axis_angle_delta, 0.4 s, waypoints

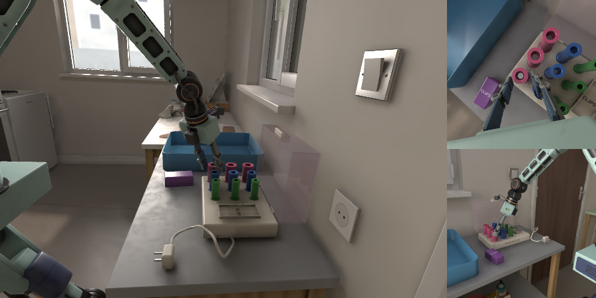R 538 261 105, 25 34 -91, 79 -61 -1, 47. Base. Camera 504 -469 415, 9 94 -32, 100 -8 5

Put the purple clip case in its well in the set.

position: -0.8 -0.2 2.6; rotation: -0.09 0.12 -0.99 4.9; gripper: 6.6
base: 0.0 0.0 0.0
